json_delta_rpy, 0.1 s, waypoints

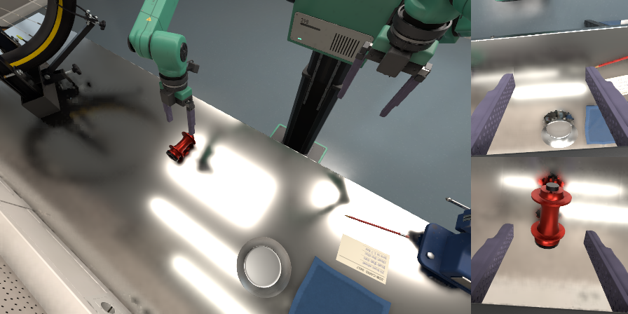R 540 -251 1039, 23 0 -97, 0 100 0, 80. L 356 163 1221, 0 0 -100, 0 100 0, 80. Camera 761 132 1574, -37 -29 -88, -57 82 -3

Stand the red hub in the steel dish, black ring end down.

{"right": {"position": {"x": 12.5, "y": -2.0, "z": -27.2}, "rotation": {"roll": -0.2, "pitch": -3.6, "yaw": 0.1}}, "left": {"position": {"x": -0.2, "y": 0.1, "z": 0.1}}}
